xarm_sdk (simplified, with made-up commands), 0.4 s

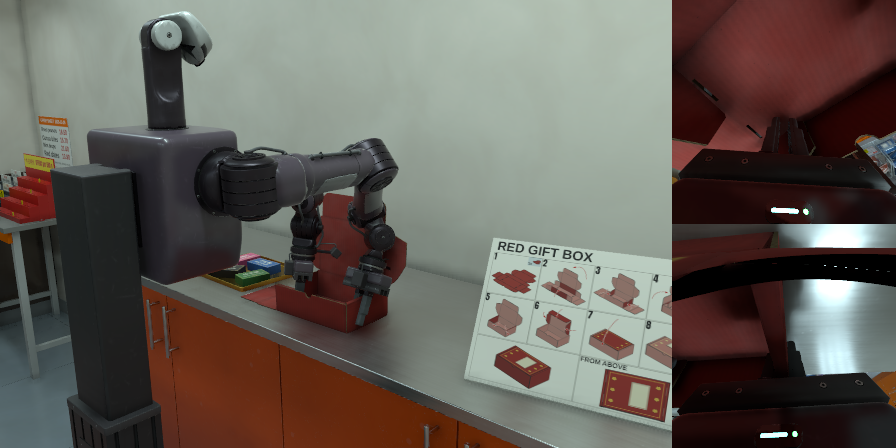R 473 -100 25, -44 -2 -90, 6 -100 -1, 9. L 451 89 24, -20 -2 -98, -59 -79 14, 11. Base. Camera -594 -1089 620, 69 68 -24, 70 -72 -2
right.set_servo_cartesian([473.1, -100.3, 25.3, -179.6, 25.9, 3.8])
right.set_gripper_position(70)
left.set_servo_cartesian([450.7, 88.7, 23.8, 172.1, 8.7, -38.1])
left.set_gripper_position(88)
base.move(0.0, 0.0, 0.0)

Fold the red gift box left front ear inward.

right.set_servo_cartesian([469.3, -101.6, 21.7, -179.7, 28.1, 3.6])
right.set_gripper_position(0)
left.set_servo_cartesian([464.4, 105.1, 25.3, 171.7, 4.6, -38.1])
left.set_gripper_position(91)
base.move(0.0, 0.1, 0.0)
